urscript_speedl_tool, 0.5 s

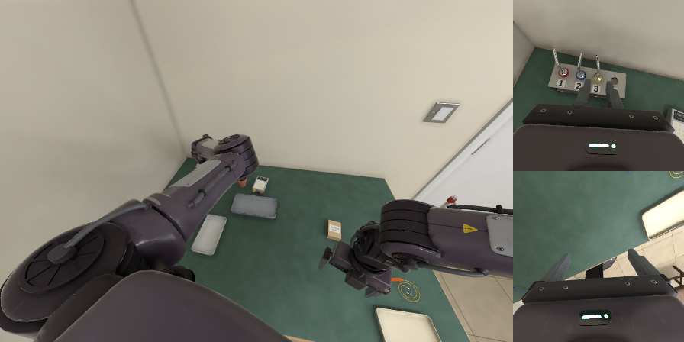R 233 520 137, 0 100 0, 84 0 -55, 110. L -225 587 717, 0 71 71, 100 0 -1, 28. Base. Head 33 43. Camera 711, 0 68 73, 100 0 0

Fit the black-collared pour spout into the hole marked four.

speedl(in_tool([0.000, 0.000, 0.000, 0.00, 0.00, 0.00]), a=5) # right
rq_move(0) # right
speedl(in_tool([-0.093, -0.046, -0.184, 0.00, -0.29, 0.34]), a=5) # left
rq_move(162) # left
set_base([0.000, 0.000, 0.000])
set_head([0.00, 0.00])
